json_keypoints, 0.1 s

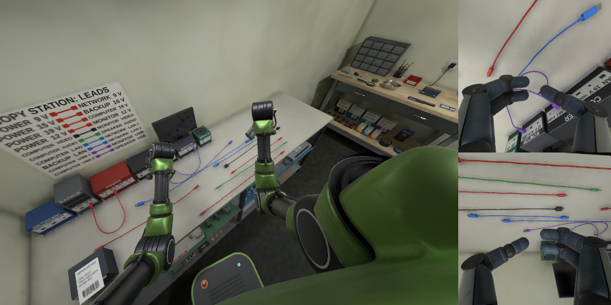R 584 -384 1106, 27 12 -96, -39 92 0, 16, tips 0 -17 130, 12 16 131, -12 16 131. L 612 101 981, 2 -1 -100, 63 78 1, 15, tips 0 17 129, 12 -16 131, -12 -15 131. Base. Head -24 50. Camera 105 -33 1661, 58 -26 -77, -41 -91 0
{"right": {"points": [551.5, -397.9, 1220.2, 590.9, -400.2, 1105.5, 576.9, -367.0, 1105.7], "thumb": [0.0, -16.8, 129.8], "index": [11.5, 16.4, 131.0], "middle": [-11.5, 16.3, 130.7]}, "left": {"points": [609.5, 101.7, 1101.0, 623.1, 114.7, 981.2, 601.1, 87.3, 980.9], "thumb": [0.0, 16.7, 129.1], "index": [11.5, -15.8, 130.7], "middle": [-11.5, -15.3, 130.7]}, "base": [0.0, 0.0, 0.000], "head": [-0.420, 0.874]}

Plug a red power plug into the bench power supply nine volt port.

{"right": {"points": [551.3, -397.7, 1220.3, 590.8, -400.0, 1105.6, 576.8, -366.9, 1105.8], "thumb": [0.0, -16.8, 129.9], "index": [11.5, 16.9, 130.9], "middle": [-11.5, 17.1, 130.8]}, "left": {"points": [583.1, 29.1, 1093.8, 601.1, 37.1, 974.1, 572.4, 16.8, 973.6], "thumb": [0.0, 16.2, 129.1], "index": [11.5, -15.4, 131.4], "middle": [-11.5, -15.2, 130.8]}, "base": [0.2, 0.1, 0.000]}
